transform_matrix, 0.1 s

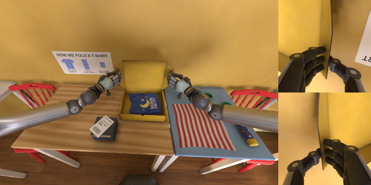R 679 -182 231, 89 45 0, -45 89 0, 0, tips 0 -11 145, 23 6 146, 0 7 146, -23 7 146. L 688 158 230, 88 -47 1, 47 88 0, 0, tips 0 10 145, 23 -7 146, 0 -7 146, -23 -7 146. Base. Head 2 46. Camera 135 2 632, 69 2 -72, 3 -100 0
right matrix: 0.002 -0.449 0.893 0.679 0.001 0.893 0.449 -0.182 -1.000 0.001 0.002 0.231; gripper: 0.000; thumb: 0.000 -0.011 0.145; index: 0.023 0.006 0.146; middle: 0.000 0.007 0.146; ring: -0.023 0.007 0.146
left matrix: 0.003 0.475 0.880 0.688 -0.005 0.880 -0.475 0.158 -1.000 -0.003 0.005 0.230; gripper: 0.000; thumb: 0.000 0.010 0.145; index: 0.023 -0.007 0.146; middle: 0.000 -0.007 0.146; ring: -0.023 -0.007 0.146
base: 0.000 0.000 0.000
head: 0.030 0.801

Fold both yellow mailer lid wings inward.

right matrix: 0.010 -0.382 0.924 0.676 0.006 0.924 0.382 -0.174 -1.000 0.002 0.011 0.232; thumb: 0.000 0.005 0.137; index: 0.023 -0.001 0.143; middle: 0.000 0.001 0.143; ring: -0.023 -0.001 0.143
left matrix: 0.008 0.407 0.913 0.684 -0.005 0.913 -0.407 0.149 -1.000 -0.002 0.009 0.230; thumb: 0.000 -0.007 0.136; index: 0.023 0.000 0.143; middle: 0.000 0.003 0.142; ring: -0.023 -0.001 0.143
head: 0.029 0.802
